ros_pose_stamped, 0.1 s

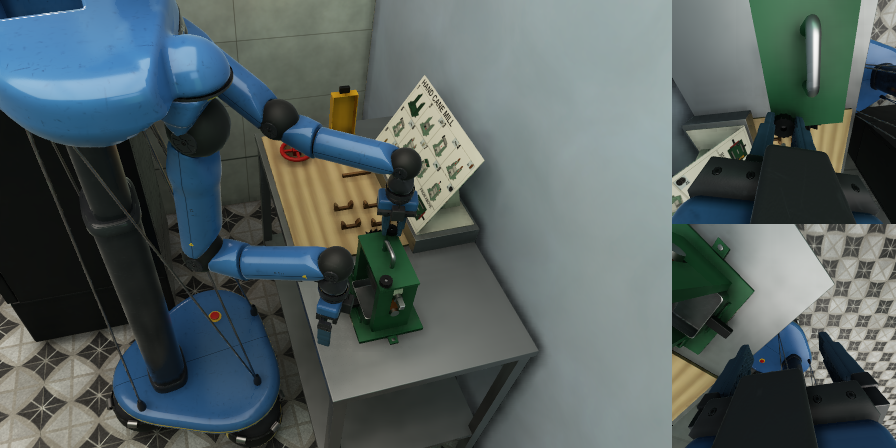R 289 -390 143, 0 0 -100, -64 -77 0, 94. L 521 -235 225, 0 1 -100, -91 42 0, 27. Base. Camera -37 -1017 1253, 31 61 -73, 92 -39 6
right_pose: {position: {x: 0.2893, y: -0.3901, z: 0.1432}, orientation: {x: 0.940, y: -0.342, z: 0.001, w: 0.000}}
right_gripper: {position: 0.0940}
left_pose: {position: {x: 0.5213, y: -0.2348, z: 0.2248}, orientation: {x: -0.539, y: 0.842, z: 0.003, w: 0.004}}
left_gripper: {position: 0.0269}
base: {forward: 0.0000, left: 0.0000, turn_left: 0.000}

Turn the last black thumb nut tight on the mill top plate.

right_pose: {position: {x: 0.2897, y: -0.3900, z: 0.1431}, orientation: {x: 0.940, y: -0.342, z: 0.001, w: 0.000}}
left_pose: {position: {x: 0.5217, y: -0.2343, z: 0.2245}, orientation: {x: -0.326, y: 0.945, z: 0.002, w: -0.003}}
left_gripper: {position: 0.0000}
